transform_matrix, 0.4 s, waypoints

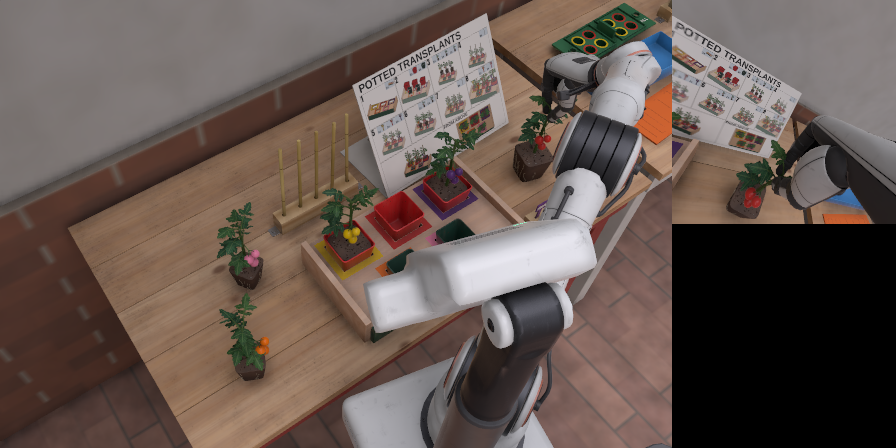R 637 -511 1004, 7 -2 -100, 99 -10 7, 0, tips 21 52 176, 23 76 178, 9 64 90, -14 61 80, -31 60 72. Base. Camera -211 353 2119, 54 -22 -82, -37 -93 0
matrix: 0.104 0.992 0.069 0.637 0.995 -0.103 -0.016 -0.511 -0.009 0.070 -0.997 1.004; gripper: 0.000; thumb: 0.021 0.052 0.176; index: 0.023 0.076 0.178; middle: 0.009 0.064 0.090; ring: -0.014 0.061 0.080; little: -0.031 0.060 0.072
base: 0.000 0.000 0.000

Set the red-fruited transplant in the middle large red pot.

matrix: 0.104 0.992 0.069 0.630 0.995 -0.103 -0.016 -0.507 -0.009 0.070 -0.997 1.022; thumb: 0.022 0.060 0.174; index: 0.025 0.068 0.175; middle: 0.009 0.064 0.089; ring: -0.014 0.061 0.079; little: -0.030 0.060 0.072
